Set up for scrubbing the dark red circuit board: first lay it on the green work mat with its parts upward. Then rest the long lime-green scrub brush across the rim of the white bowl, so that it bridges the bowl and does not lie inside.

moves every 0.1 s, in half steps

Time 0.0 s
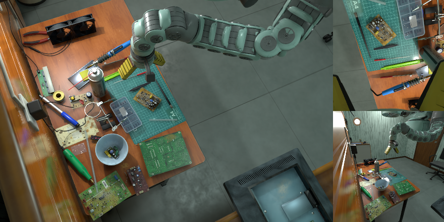C569 R499729372500600499410500457087e539683377

R500500500500500500497
R507502486
R516504466500502500492
R525510438
R531514418500502500487
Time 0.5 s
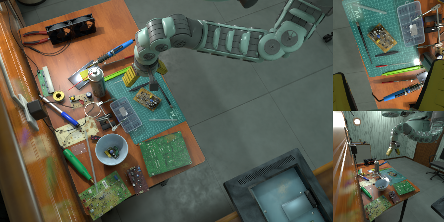C569 R503731364500600499409500458078e541684374

R539516403500502500500
R545514401500504500493
R549514403500504500500e526516456
R549514403500504500492e522518451
R547514402500504500500e521516444
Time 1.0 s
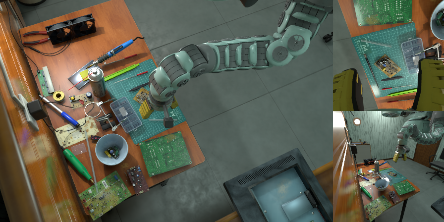C569 R514735338500600500408500461064e548688361

R542514403500504500495
R535512417
R527510439
R516506466
R506502485
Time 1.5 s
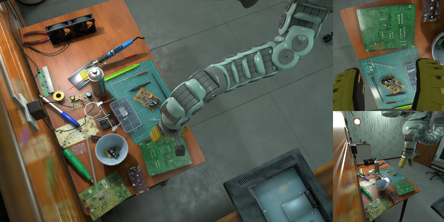C569 R521737322500600500408500462061e553690348

R500500497
hold
hold
R500504500
R500514500e500514500
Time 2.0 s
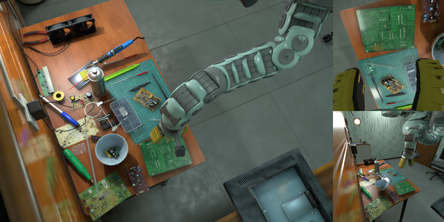C569 R521737322500600500408500462061e553690347

R500528500e500528500
R500542500e500540500
R500548500e500544500
R500548500e501544502
R500542500e501540502
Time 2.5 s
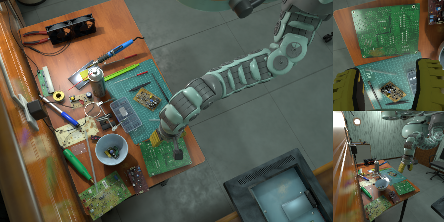C569 R522747322500600500408500462061e553699347

R500536500e500538500
R500542500e500542500
R500542500e500542500
R500538500e500540500
R500540500e500542500
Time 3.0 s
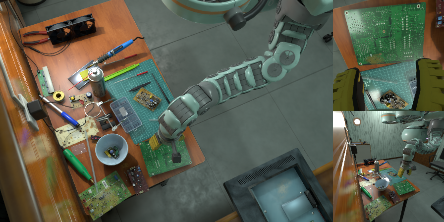C569 R521758322500600500408500462061e553709347

R500546500e500546500
R500546500e500544500
R500540500e500540500
R500538500e500538500
R500536500e500538500
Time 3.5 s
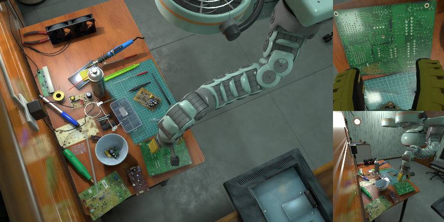C569 R522770322500600500408500462061e553720347

R500530500e500536500
R500518500e502522499
R500506500e500508500
hold
hold
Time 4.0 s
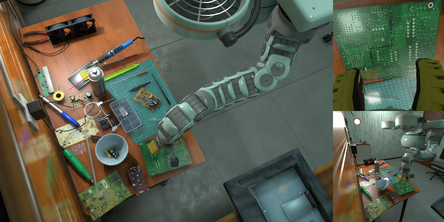C569 R521772322500600500408500462061e553725347

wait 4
R500500500
hold
hold
R500502500
R502516493
R506534485e515508480
R507546484e518512478
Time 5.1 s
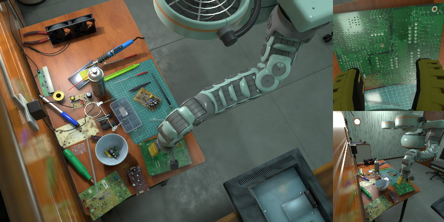C569 R522776321500600500408500462061e554726345

R509548485
R502542493
R500532497
R499516498
R500508500500502500497
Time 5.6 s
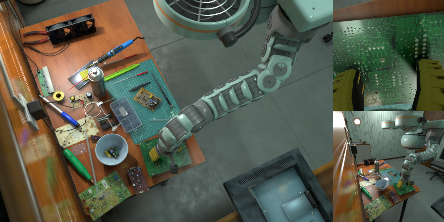C569 R523784319500600500408500462062e556729343

hold
hold
hold
hold
hold
hold
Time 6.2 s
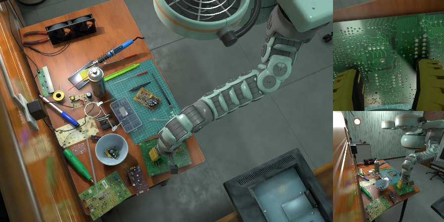C569 R523784319500600500407500462061e556729343

R516510507
R531510513498500501500e509528542
R542510517e503534554
R539512520e499528552
R529512513
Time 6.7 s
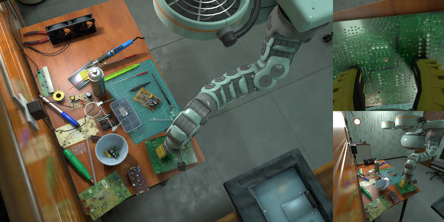C569 R529784321500600500407499462059e557734351

hold
R508512504502500499500
hold
hold
R500490497498500501500
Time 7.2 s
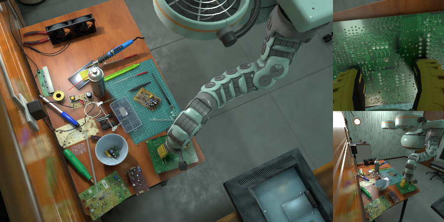C569 R530784322500600500407500462059e557734353

R490470488495500504497e492490496
R460460463487498513500
R431460441479498522500
R424456433479498525500
R425440437479500525497
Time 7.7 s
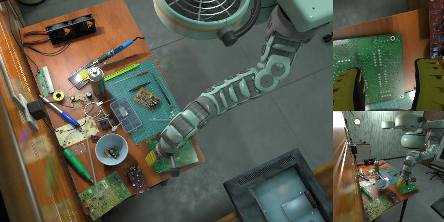C569 R517774310486598487409482462058e555729345

R434420445481500521500
R446406456484500518500
R455402461486500517500
R461408465489500515500
R466424471490500510500
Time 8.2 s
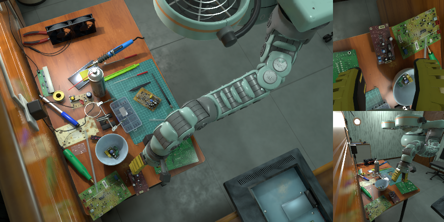C569 R504751299472593475413465466058e553713336

R475442479494502508500
R487472490497502505500
R497492497
hold
hold
hold
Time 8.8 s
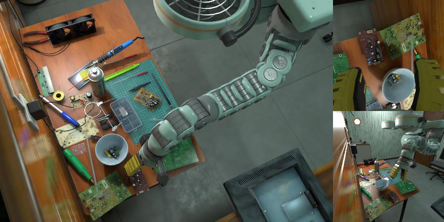C569 R502745298469591473414461467058e552706334

hold
hold
R502502499
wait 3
R499504498
R500514500e498516501
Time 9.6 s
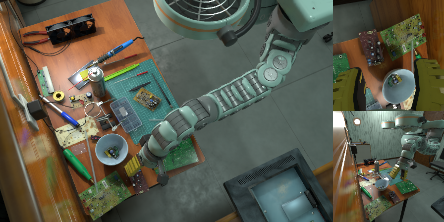C569 R502746297469591473414461467058e552707334

R500528500e498530501
R500544503e500544503
R498554501e500548500
R500552500e500550500
R500548500e500546500
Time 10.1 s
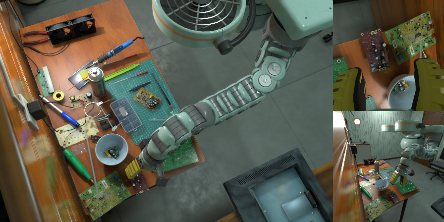C569 R502757297469591473414461467058e552717334

R500540500e501540502
R500540500e500540500
R500538500e500542503
R501544502e501544502
R500540503e500540500
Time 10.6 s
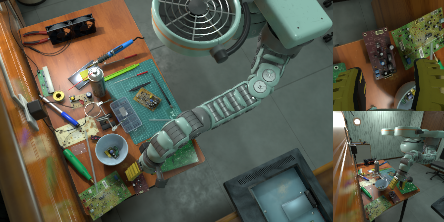C569 R502769297469591473414461467058e552728334

R500540500e500538500
R499534498e500536500
R500526500e499530498
Re500516500
hold
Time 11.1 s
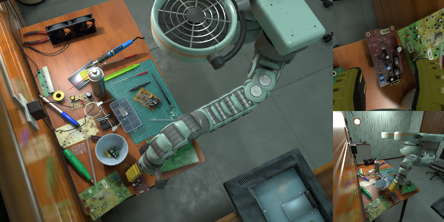C569 R502775298469591473414461467058e552736334

hold
R500500497
hold
R497504497499500498500
R493516488
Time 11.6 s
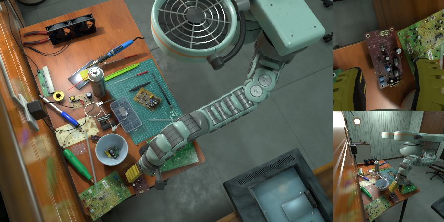C569 R502775297470591472414462468058e552735334

R489528480500500497500
R491538479
R490540485502498499500
R494536492
R495526497
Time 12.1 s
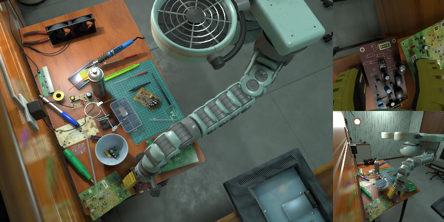C569 R499784293471592473413463466058e548732331

R500518500
hold
hold
R500502500500500500478
hold
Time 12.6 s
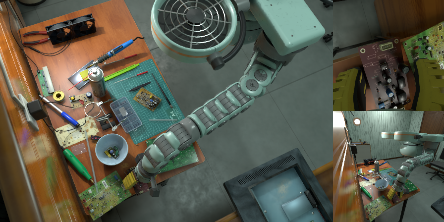C569 R499785293471592473413463466058e548733331

hold
hold
hold
hold
hold
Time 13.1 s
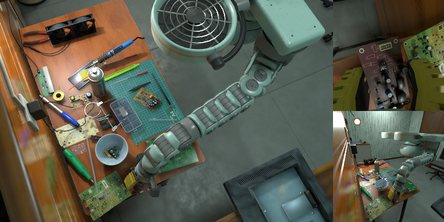C569 R499785293471592473413463467047e548733331

hold
hold
hold
R503490503
R505478506
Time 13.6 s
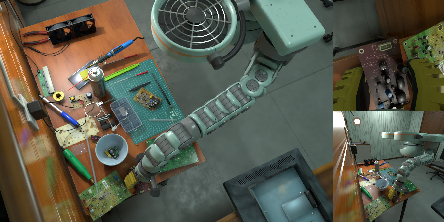C569 R500785293471592473413463466047e548733331

R509472508
R512476508
R508484506
Re504494499
hold
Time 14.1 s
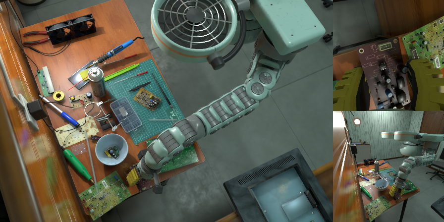C569 R501780295471592473413463466047e551733331

hold
R500500500
R500490500
R500476500
R500466500e502470499
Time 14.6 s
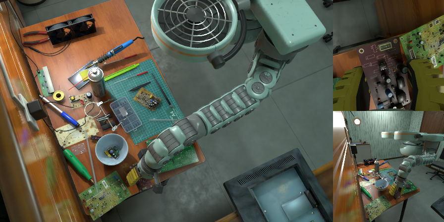C569 R501777295471592473413463467047e551731331

R500466500e500464500
R499460498
hold
hold
Re500494500
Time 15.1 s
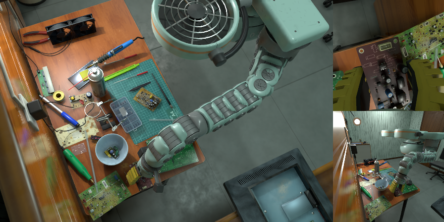C569 R501771295472592473413463466047e551725331

R500484500e500478500
R500462500e502460499
R502452499e503454497
R502454499e502454499
R500460500
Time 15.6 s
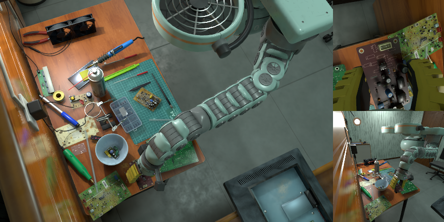C569 R502763295471592473413463466047e551716331

hold
Re500486500
R500492500
hold
Re500498500
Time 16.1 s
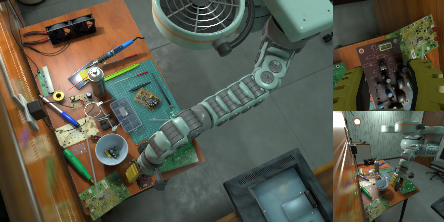C569 R501759295471592473413463466047e551712331

Re500494500
hold
hold
R500498500
hold
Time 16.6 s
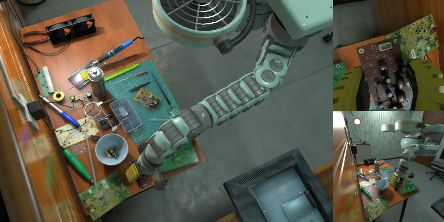C569 R501759295471592473413463466047e551711331

hold
Re497514503
Re494526508
hold
Re492522509
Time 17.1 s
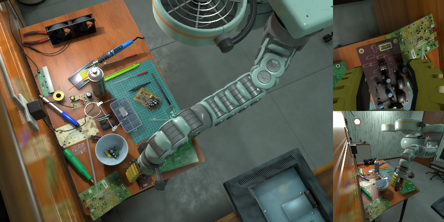C569 R501759295471592473413463466047e550714332

hold
R500500500e490522510
Re489518509
R500502500
Re489512506
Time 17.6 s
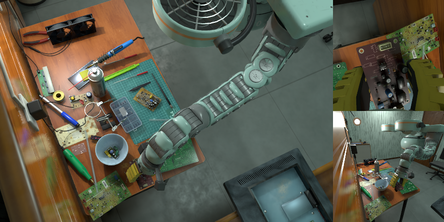C569 R501759295471592473413463466047e548719334

hold
R499498498
hold
R502500499e495506507
Re491506508
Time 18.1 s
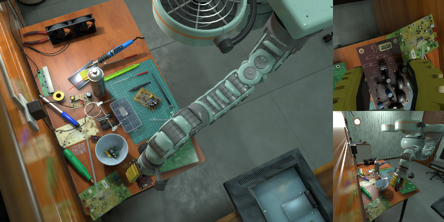C569 R501759295471592473414463467047e547720335

R501500502499500498500
hold
R500500500
Re495496507
hold
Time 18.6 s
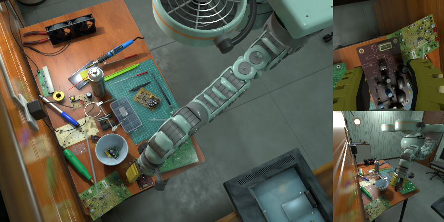C569 R501759295471592473413463467047e546721336

hold
R500500500e494492508
Re493488511
hold
R500494497e496486508
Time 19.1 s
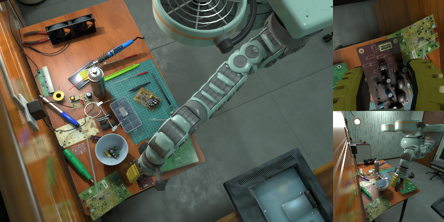C569 R502759295471592473413463466047e545719338

R499496498497500500500e492486512
R501500502e493488514
R509506505500506500500e505506506
R517506512500516500500e518524500
R524508519500526500500
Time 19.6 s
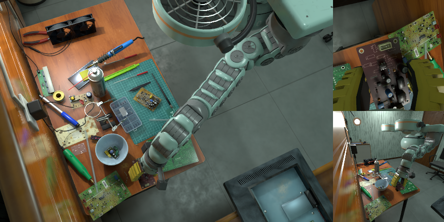C569 R503759296470592474412463471047e546719340

R526510528502534499500
R527514532502538499500
R522512539502538499500
R517512543502538499500
R512514547503538500500
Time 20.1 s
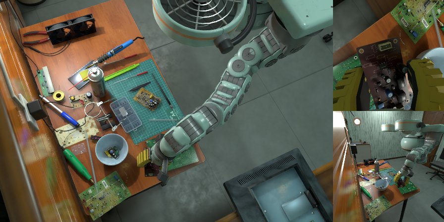C569 R509762306463592485407463503047e557730337

R511512548503540500500
R511514548503540500500
R512512547503540500500
R512514547503538500500
R510512546500538500500
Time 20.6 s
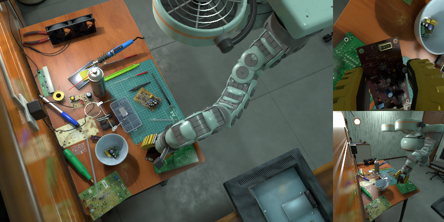C569 R512765318460592499414463534047e564736337

R510510546502538499500e527498501
R511510548503540500500
R512512547502538499500
R512516547502538499500
R511510548500538500500e519490508
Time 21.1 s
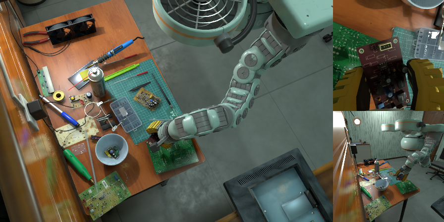C569 R515769330463592512429463561047e568739338

R511512545500538500500
R514510548500540500500
R513512551500540500500
R512518547503538500500
R513520544503538500500
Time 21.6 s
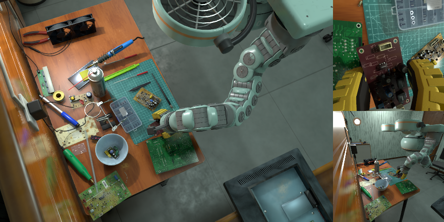C569 R519772342469592524454463581047e571740339

R514522543502538499500
R514524543500538500500
R513524541500534500500
R511520532500528500500
R508514522500520500500
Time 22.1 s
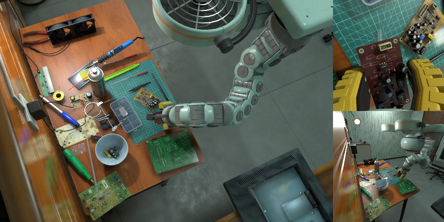C569 R522778352477592532479463591047e572744342

R503506510500512500500
Re506482501
R500498500
hold
hold
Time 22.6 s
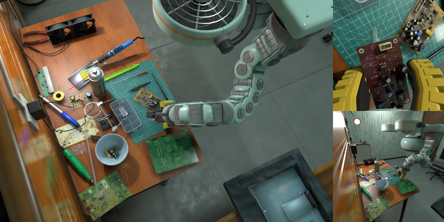C569 R522779352478592533482463591047e572742342

hold
hold
R501512502
R503526503
R502532506
R501528504
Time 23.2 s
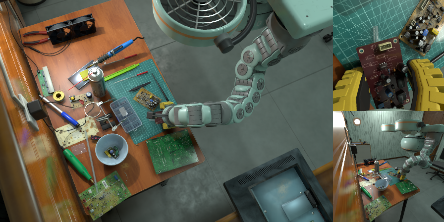C569 R523784353478592533482463591047e573745343

R500516503
R500506500
hold
hold
R500504500
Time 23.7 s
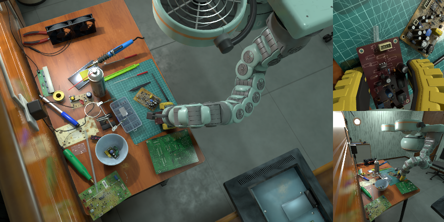C569 R523785353478592533482463591047e573746344

R500506500
hold
hold
R500502500
R500500500500500500510
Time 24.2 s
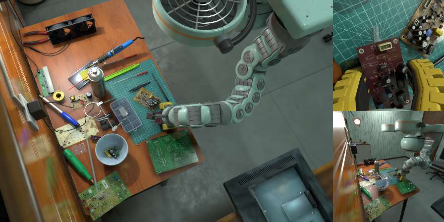C569 R523785353478592533482463591047e573746344

hold
hold
hold
hold
hold
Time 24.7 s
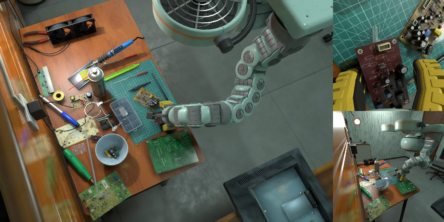C569 R522785354478592533482463591058e573746344

hold
hold
R502498499
R502486499e503482500
R500468500e502466499
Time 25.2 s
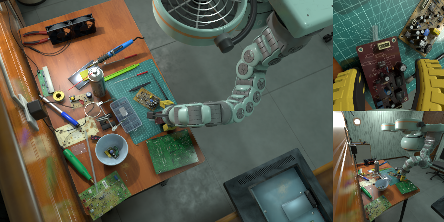C569 R523783354478592533482463591060e573745344

R499452498e500450500
R499444498e500444497
R500438500e500442497
R500444500e502446499
R500452500e500452500
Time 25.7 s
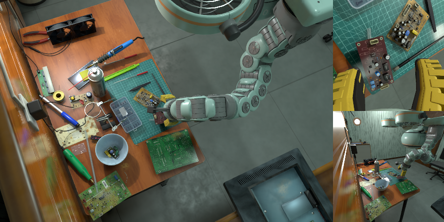C569 R522770353478592533482463591060e573731343

R500462500e500458503
R500472500e501466502
Re502482499
hold
R500500503
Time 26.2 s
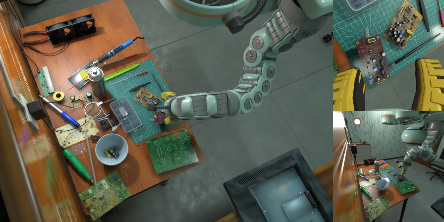C569 R523764353478592533482463591060e573725344

hold
hold
R481504508492496496495
R459512516485490491490
R430518529478486489500
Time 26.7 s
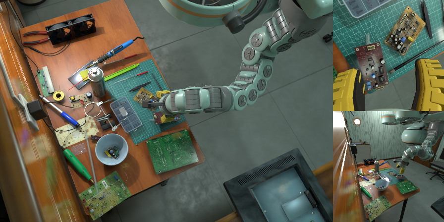C569 R517766355481594526477469592060e569725347

R423520532474484487500
R446516526481488490500
hold
Re495508504
R499500498498500501492
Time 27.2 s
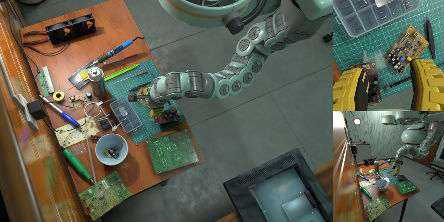C569 R509769359485598515469481593050e557724356

R471506524492494496500
R441510548484486490500
R498500501500500500500
hold
hold
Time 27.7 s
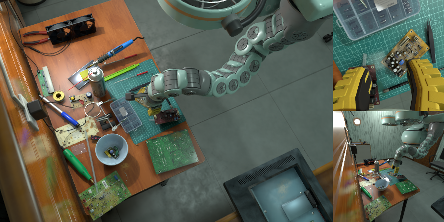C569 R507768360486598513467483593045e554724358

R497502505
hold
hold
hold
R498502501500498500500
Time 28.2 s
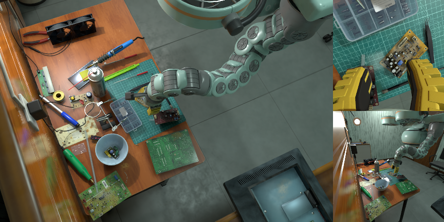C569 R506769361485598513468483593045e554725358

R495504504503496500500
R492508506504494499500
R489510512506492498500
R484512515505490496500
R482514520505488496500
